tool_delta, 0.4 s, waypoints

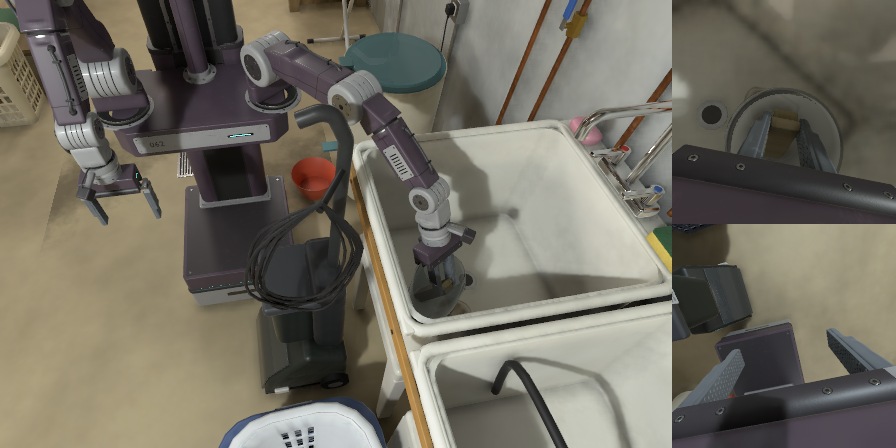R -468 825 622, 0 100 0, -98 0 -18, 110. L 280 932 503, 27 91 -33, -76 0 -65, 34. Camera 1567, 2 81 59, 100 -2 0

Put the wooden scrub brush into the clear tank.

R500500500500500500500 L499500500500500500515
